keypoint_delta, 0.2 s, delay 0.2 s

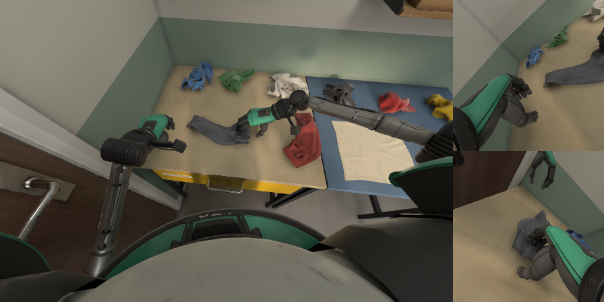R 100 519 356, -17 98 0, -98 -17 5, 60, tips 15 9 124, 21 84 125, 4 84 125, -13 85 121, -27 83 111. L -190 437 293, 0 97 26, 2 26 -97, 41, tips 15 -19 124, 21 -75 125, 4 -75 125, -13 -75 122, -28 -77 109. Base. Head -8 57. Camera 1321, 1 88 47, 100 -1 0

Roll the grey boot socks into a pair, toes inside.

R500502499493499501502500501t500503500i500497500m500497500r500497500l499505498 L500500500500501496500499505t500500500i500500500m500500500r500500500l500501500 B500500500
